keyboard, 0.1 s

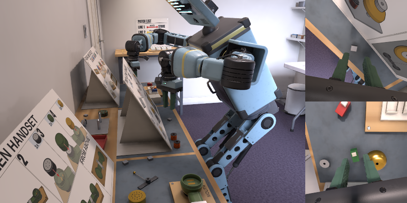R -126 404 1523, 0 100 0, 34 0 -94, 30. L 61 391 1012, -1 100 0, -68 0 73, 30. Base. Camera 460, -1 34 94, 100 3 0

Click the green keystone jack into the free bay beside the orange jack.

L> f7 s1 q1
